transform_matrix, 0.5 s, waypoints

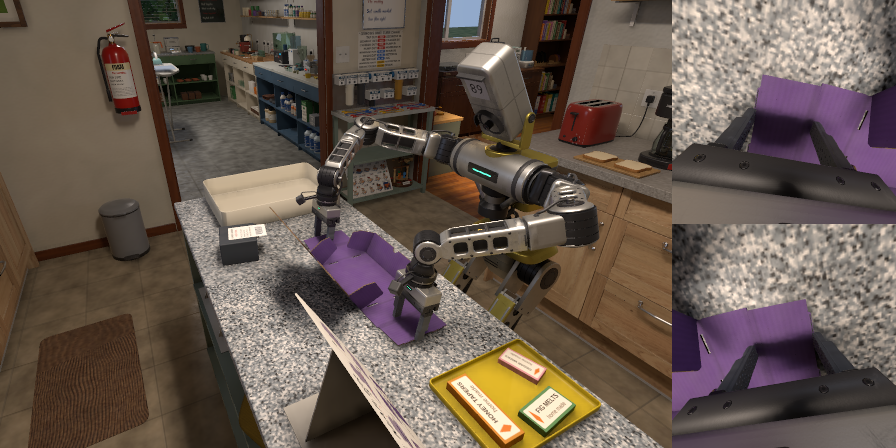R 543 -221 864, 14 4 -99, 0 -100 -4, 77. L 544 240 864, 14 -3 -99, 0 -100 4, 77. Base. Camera 1037 826 1529, -41 -78 -47, -89 46 -1
right matrix: 0.991 -0.005 0.137 0.543 -0.010 -0.999 0.036 -0.221 0.137 -0.037 -0.990 0.864; gripper: 0.077
left matrix: 0.991 0.003 0.136 0.544 0.008 -0.999 -0.035 0.240 0.136 0.035 -0.990 0.864; gripper: 0.077
base: 0.000 0.000 0.000

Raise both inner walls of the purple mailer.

right matrix: 0.990 0.000 0.138 0.542 -0.008 -0.999 0.052 -0.196 0.138 -0.053 -0.989 0.904; gripper: 0.076
left matrix: 0.991 -0.001 0.137 0.543 0.006 -0.999 -0.053 0.213 0.137 0.054 -0.989 0.903; gripper: 0.076
